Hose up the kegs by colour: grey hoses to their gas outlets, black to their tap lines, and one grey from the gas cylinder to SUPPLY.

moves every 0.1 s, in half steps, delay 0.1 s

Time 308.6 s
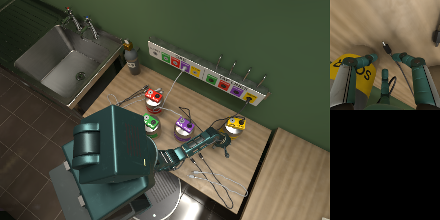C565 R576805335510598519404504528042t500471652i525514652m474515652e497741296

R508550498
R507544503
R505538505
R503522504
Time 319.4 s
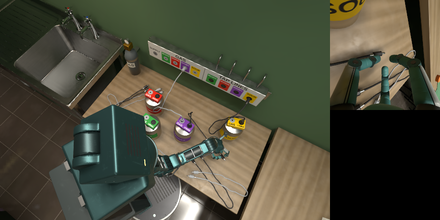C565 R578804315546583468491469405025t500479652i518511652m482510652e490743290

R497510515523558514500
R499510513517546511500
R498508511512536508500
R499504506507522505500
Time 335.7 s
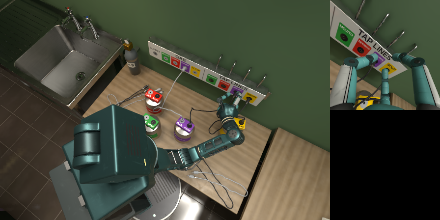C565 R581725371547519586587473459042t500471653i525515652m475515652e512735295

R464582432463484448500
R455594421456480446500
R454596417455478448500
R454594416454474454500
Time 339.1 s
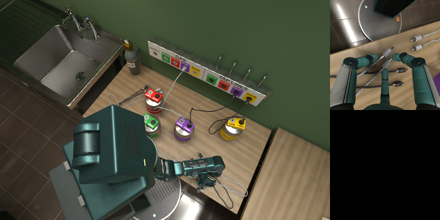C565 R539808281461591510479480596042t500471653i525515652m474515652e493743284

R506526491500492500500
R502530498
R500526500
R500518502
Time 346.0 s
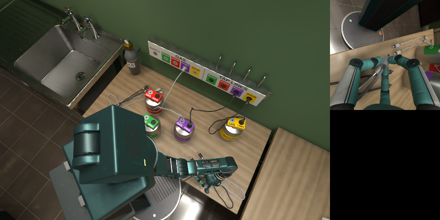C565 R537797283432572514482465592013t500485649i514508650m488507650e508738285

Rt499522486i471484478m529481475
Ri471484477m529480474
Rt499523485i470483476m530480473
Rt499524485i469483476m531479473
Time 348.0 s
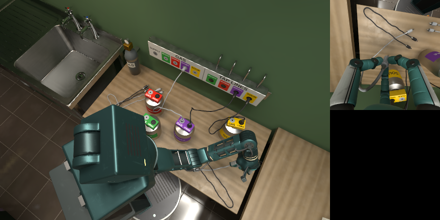C565 R586752292496600496442501581012t500486649i514508650m488507649e522729294

R533378530499492464500t499533474i460477458m540474454
R524374530500492461500t499534473i459477457m540474453
R516374527500494461500t499533474i459477458m540474453
R510372527502494461500t499533474i459477458m540474453
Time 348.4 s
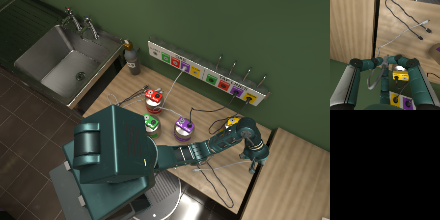C565 R593726298523597495439518577012t500486648i514508650m489507649e527724300

R499372525504494460500t499533474i459477458m540474453
R488374521506496460500t499533474i459477458m540474453
R479380517506498462500t499533474i460478458m540474453
R474390513507498466500t500534473i458476455m542476454
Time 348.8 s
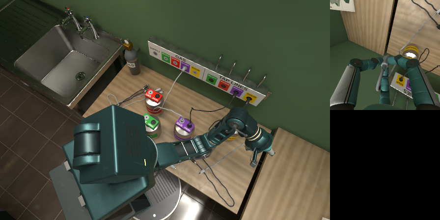C565 R593700303550587499444532576012t500486648i514508650m489507649e532717306

R476408511506498470500
R479430506505498476500
R484452503505500483500
R490472502504500491500
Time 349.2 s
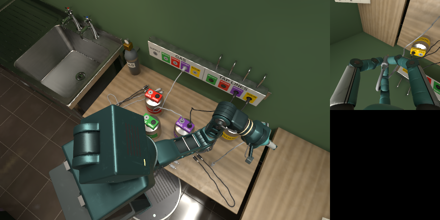C565 R589682305566575504450540577012t500486648i514508649m489507649e534711312

R496486501503500495500
hold
hold
R500500500
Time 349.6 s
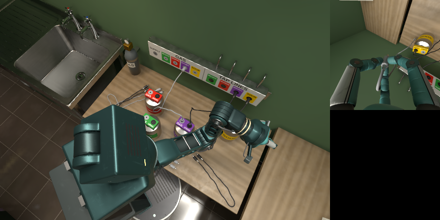C565 R588679305568573505452540578012t500486648i514508649m489507649e535710314

hold
hold
hold
hold
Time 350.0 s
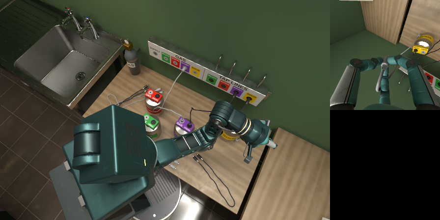C565 R588679305568573505452540578012t500486648i514508649m489507649e535710314

hold
hold
hold
hold
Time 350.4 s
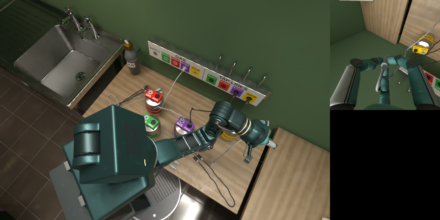C565 R588679305568573505452540578012t500486648i514508649m489507649e535710314

hold
hold
hold
hold
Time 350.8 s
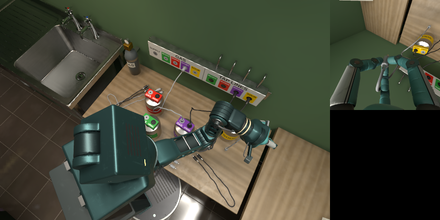C565 R588679305568573505452540578012t500486648i514508649m489507649e535710314

hold
hold
hold
hold
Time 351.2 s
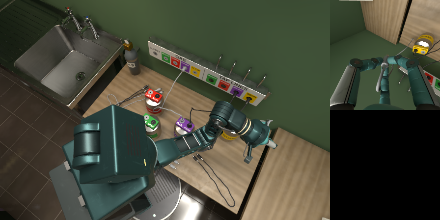C565 R588679305568573505452540578012t500486648i514508649m489507649e535710314

hold
hold
hold
hold
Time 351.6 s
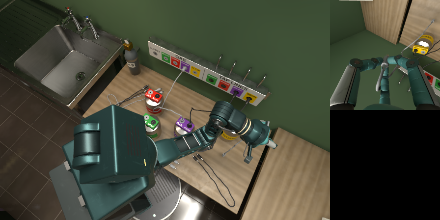C565 R588679305568573505452540578012t500486648i514508649m489507649e535710314

hold
hold
hold
hold
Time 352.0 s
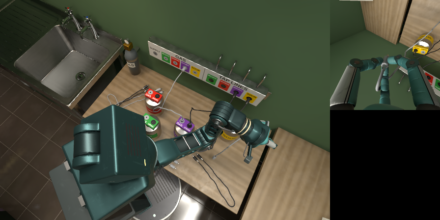C565 R588679305568573505452540578012t500486648i514508649m489507649e535710314

hold
hold
hold
hold
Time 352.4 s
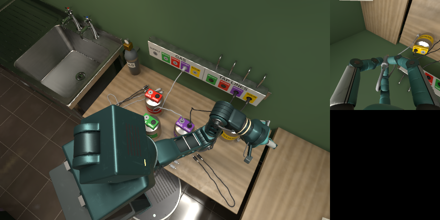C565 R588679305568573505452540578012t500486648i514508649m489507649e535710314

hold
hold
hold
hold
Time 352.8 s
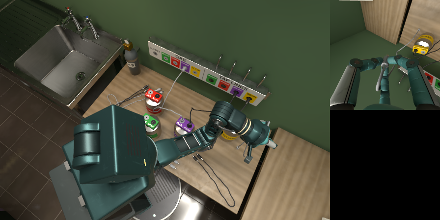C565 R588679305568573505452540578012t500486648i514508649m489507649e535710314

hold
hold
hold
hold
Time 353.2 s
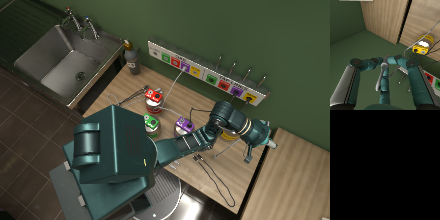C565 R588679305568573505452540578012t500486648i514508649m489507649e535710314

hold
hold
hold
hold
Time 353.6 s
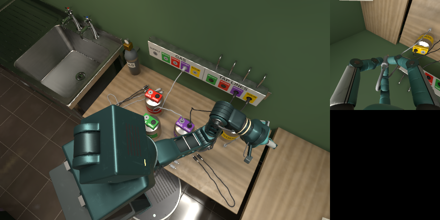C565 R588679305568573505452540578012t500486648i514508649m489507649e535710314

hold
hold
hold
hold
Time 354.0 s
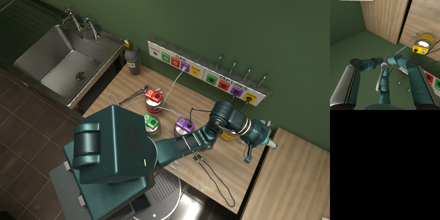C565 R588679305568573505452540578012t500486648i514508649m489507649e535710314

hold
hold
hold
hold
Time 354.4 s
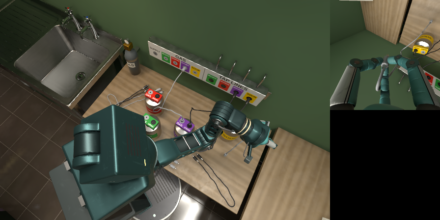C565 R588679305568573505452540578012t500486648i514508649m489507649e535710314

hold
hold
hold
hold
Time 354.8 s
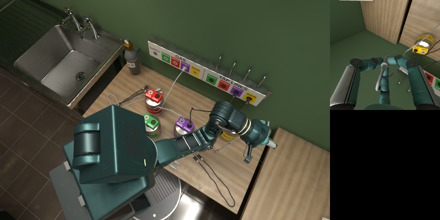C565 R588679305568573505452540578012t500486648i514508649m489507649e535710314

hold
hold
hold
hold
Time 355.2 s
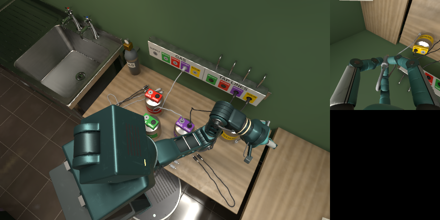C565 R588679305568573505452540578012t500486648i514508649m489507649e535710314

hold
hold
hold
hold
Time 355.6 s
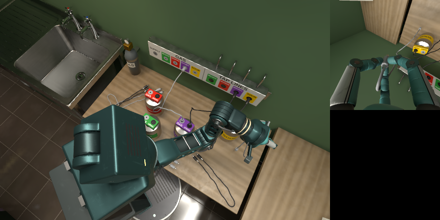C565 R588679305568573505452540578012t500486648i514508649m489507649e535710314

hold
hold
hold
hold
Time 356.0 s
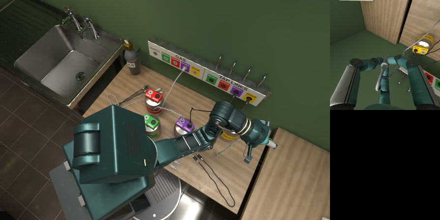C565 R588679305568573505452540578012t500486648i514508649m489507649e535710314

hold
hold
hold
hold
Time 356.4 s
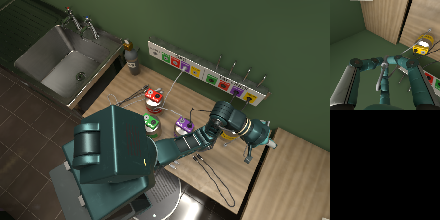C565 R588679305568573505452540578012t500486648i514508649m489507649e535710314

hold
hold
hold
hold
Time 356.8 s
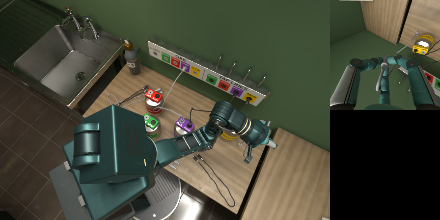C565 R588679305568573505452540578012t500486648i514508649m489507649e535710314

hold
hold
hold
hold
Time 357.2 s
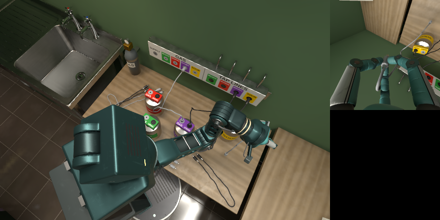C565 R588679305568573505452540578012t500486648i514508649m489507649e535710314

hold
hold
hold
hold
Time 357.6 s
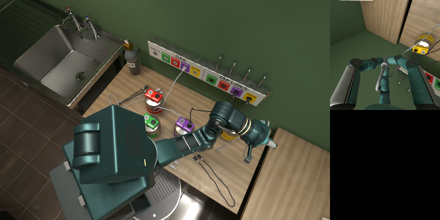C565 R588679305568573505452540578012t500486648i514508649m489507649e535710314

hold
hold
hold
hold
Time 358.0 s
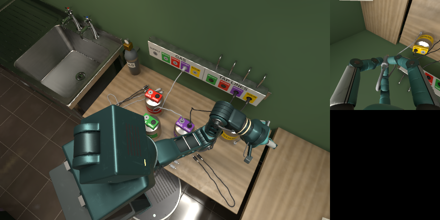C565 R588679305568573505452540578012t500486648i514508649m489507649e535710314

hold
hold
R494522491
R488548482
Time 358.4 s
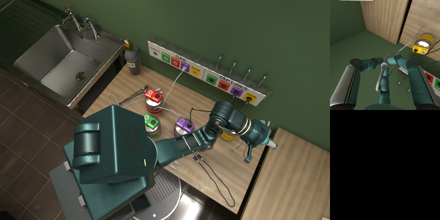C565 R588679305568573505452540578012t500486648i514508649m489507649e535710314

R483568479
R485574487500500502500
R493578518500500510500t500533475i460477458m540477457
R503580555501502516500t500529480i464479466m537479465
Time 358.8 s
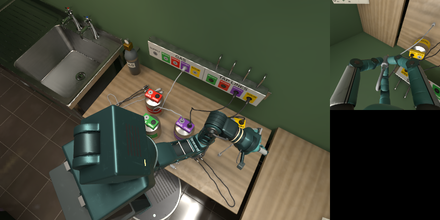C565 R585693302567574505451539578012t500486648i514508649m489507649e527721308

R511584583500502518500t500524484i468482473m532481472
R513592595500502520500
R512594600500502520500t500526483i466480470m534480469
R510596598500502520500t500530479i462478464m538478463
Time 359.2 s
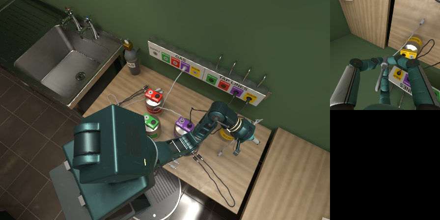C565 R587712319557582504447532579012t500486649i514508650m488507649e518727311

R510594596500502518500t500533475i460477458m541477457
R510594596500502518500t500535473i458476455m542476454
R509590592499502516500
R507586584499502515500
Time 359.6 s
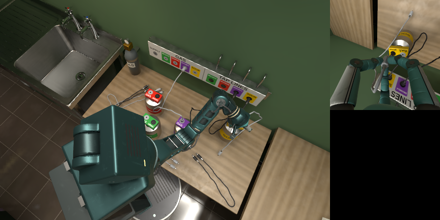C565 R588731339545589502445526580012t500486648i514508650m489507649e514726317

R506576568500500512500
R505564554502500510500
R503550534501500506500
R502536520501500504500
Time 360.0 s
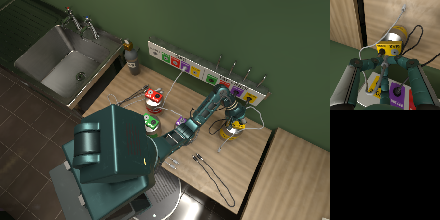C565 R589747352538593501444522580012t500486648i514508650m489507649e514723322

R500524510t500533475i460477458m540477457
R501514504t500528480i464479466m536479465
Rt500524485i468482473m532481473
hold
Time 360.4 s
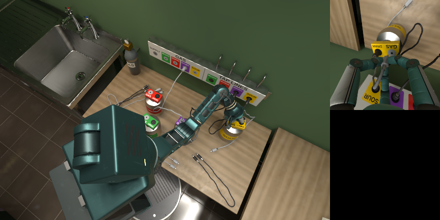C565 R590751354537593501444521580012t500486649i514508650m488507649e514723323

hold
hold
hold
hold
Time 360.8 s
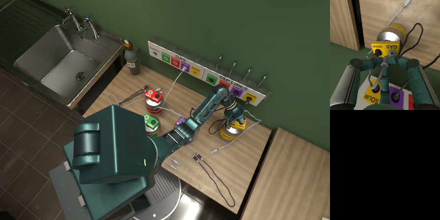C565 R590751354537593501444521580012t500486649i514508650m488507649e514723323

hold
hold
hold
hold
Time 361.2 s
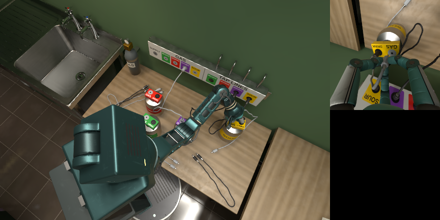C565 R590751354537593501444521580012t500486649i514508650m488507649e514723323

hold
hold
hold
hold
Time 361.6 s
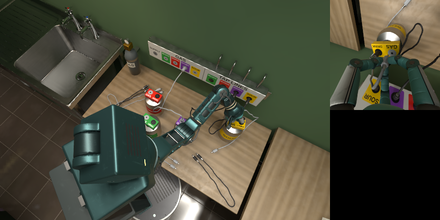C565 R590751354537593501444521580012t500486649i514508650m488507649e514723323

hold
R500502498500500508500
R500506498499500515500
R502512498499500516500
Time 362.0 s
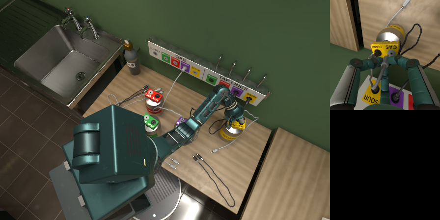C565 R589751354533594501443519580012t500486649i514508650m488507649e515722323

R500518498501500514500
R500518502
R501518506501500504500
R503512514
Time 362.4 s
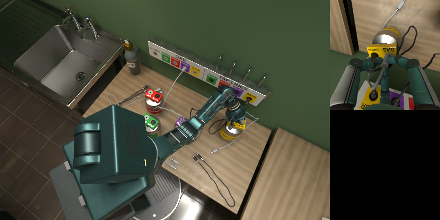C565 R589756354526597501442514580012t500486649i514508650m488507649e518720324

R504504518
R503500516
R504502507
R500506500
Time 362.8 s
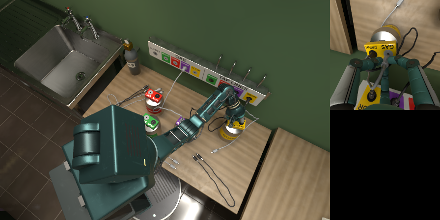C565 R590756357525597501442514580012t500486649i514508650m488507649e519718325

R500506498
R500508500
R500510500
R500512500
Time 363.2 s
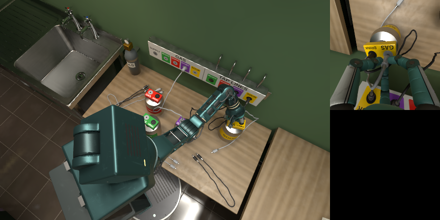C565 R590758357525597502442514580012t500486649i514508650m488507649e518718325

R500512500
R500512500
R500512498t500527482i466480470m535480469
Rt500530479i462478464m538478463
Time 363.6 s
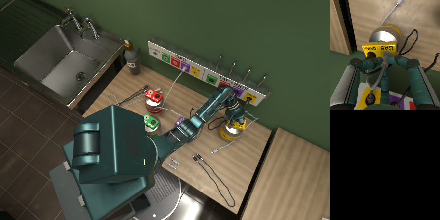C565 R590759357526597502442514580012t500486649i514508650m488507649e518718325

R500510498t500534474i460477457m541477456
Rt500535472i458476454m542476453
hold
R500508498i458476455
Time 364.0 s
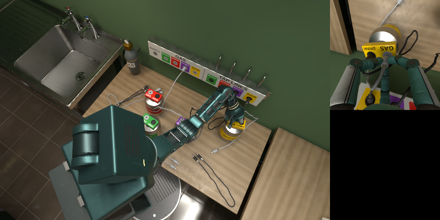C565 R590759357526597502442514580012t500486648i514508649m489507649e518718325

hold
R500512498
R502518498
R502526500
R504534499
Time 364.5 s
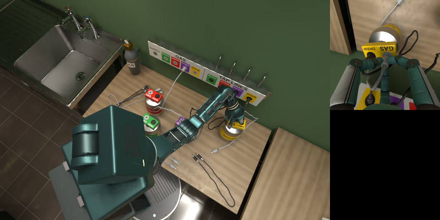C565 R590761357526597502442514580012t500486648i514508649m489507649e518718325

R504532499
R504538499
R506540501
R506542501
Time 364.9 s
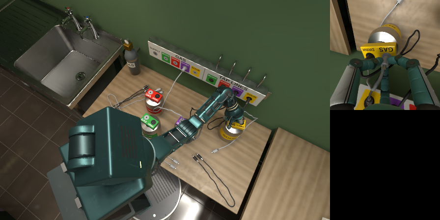C565 R590761357527596502442514580012t500487648i514508649m489507649e518718325

R506542501
hold
hold
hold
